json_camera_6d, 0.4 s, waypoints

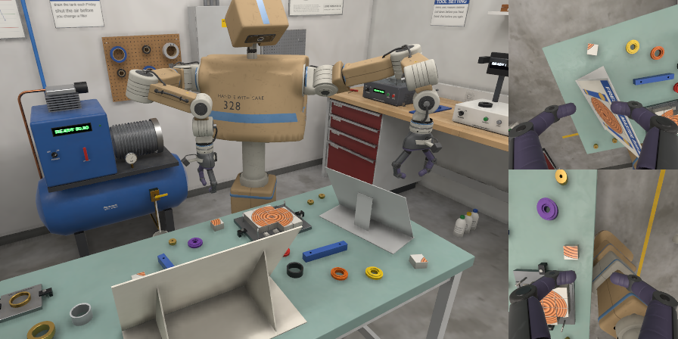R -168 70 1293, 1 91 41, -49 -36 80, 46, tips 0 -31 130, 0 31 131. L 476 24 1081, 1 91 41, -96 12 -24, 46, tips 0 32 130, 0 -31 131. Base. Camera 728, -1 -91 -41
{"right": {"position": [-0.168, 0.070, 1.293], "rotation": [-0.874, 0.211, -0.438, -0.486, -0.355, 0.798], "gripper": 0.046, "thumb": [0.000, -0.031, 0.130], "index": [0.000, 0.031, 0.131]}, "left": {"position": [0.476, 0.024, 1.081], "rotation": [0.265, 0.393, -0.881, -0.964, 0.121, -0.236], "gripper": 0.046, "thumb": [0.000, 0.032, 0.130], "index": [0.000, -0.031, 0.131]}, "base": [0.000, 0.000, 0.000]}

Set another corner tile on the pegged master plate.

{"right": {"position": [-0.167, 0.070, 1.293], "rotation": [-0.873, 0.210, -0.439, -0.487, -0.355, 0.798], "gripper": 0.046, "thumb": [0.000, -0.031, 0.130], "index": [0.000, 0.032, 0.131]}, "left": {"position": [0.477, 0.024, 1.081], "rotation": [0.265, 0.392, -0.881, -0.964, 0.119, -0.237], "gripper": 0.047, "thumb": [0.000, 0.032, 0.130], "index": [0.000, -0.032, 0.131]}, "base": [0.005, -0.001, -0.177]}
